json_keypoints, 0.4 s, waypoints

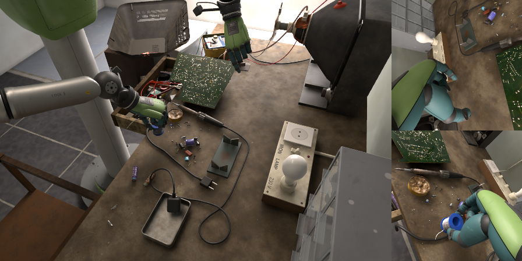R 479 -53 831, 1 0 -100, 66 76 0, 12, tips 15 28 124, 15 66 125, 7 45 63, -10 42 57, -22 41 52. L 587 261 938, 18 28 -94, -54 83 14, 43, tips 15 -7 124, 15 -87 126, 6 -44 74, -10 -40 66, -21 -39 60. Camera 957 -447 1451, -43 53 -73, 81 59 -4
{"right": {"points": [478.2, -52.1, 951.0, 468.6, -64.9, 830.9, 489.8, -40.4, 831.0], "thumb": [15.3, 28.0, 123.8], "index": [15.0, 66.0, 125.0], "middle": [6.5, 44.9, 63.5], "ring": [-9.6, 41.6, 56.7], "little": [-21.7, 41.3, 51.6]}, "left": {"points": [566.0, 227.8, 1051.0, 570.3, 287.4, 942.2, 604.7, 235.2, 933.3], "thumb": [15.0, -7.1, 124.3], "index": [15.0, -86.7, 125.6], "middle": [6.5, -43.7, 74.3], "ring": [-10.0, -40.3, 65.7], "little": [-21.1, -39.1, 59.6]}}

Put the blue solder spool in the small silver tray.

{"right": {"points": [544.4, -122.1, 970.0, 536.9, -128.2, 850.0, 553.4, -117.0, 850.0], "thumb": [16.5, 44.5, 119.1], "index": [17.5, 49.5, 120.1], "middle": [6.5, 44.9, 63.4], "ring": [-10.6, 42.5, 55.8], "little": [-21.7, 42.1, 50.6]}, "left": {"points": [566.2, 227.6, 1050.9, 570.6, 287.1, 942.2, 604.8, 235.2, 933.3], "thumb": [15.0, -6.9, 124.3], "index": [15.0, -86.5, 125.2], "middle": [6.5, -43.8, 73.7], "ring": [-10.0, -40.5, 65.7], "little": [-21.6, -39.1, 59.7]}}
